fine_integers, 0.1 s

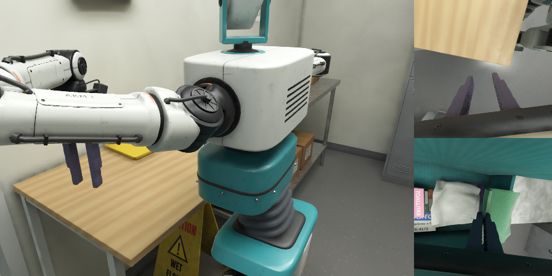R 313 -679 123, -2 -37 -93, -5 -93 37, 4. L 322 277 188, 0 0 -100, -96 -29 0, 42. Base. Camera -230 632 536, 49 -78 -38, -85 -53 -1
31278,-67904,12324,27579,-726,-141,409,32168,27701,18774,-25254,18674,-19,4166,0,0,0

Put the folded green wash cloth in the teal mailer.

31289,-67803,11624,27566,-723,-132,321,32165,27701,18775,-25254,18674,-19,4166,-1,-7,0
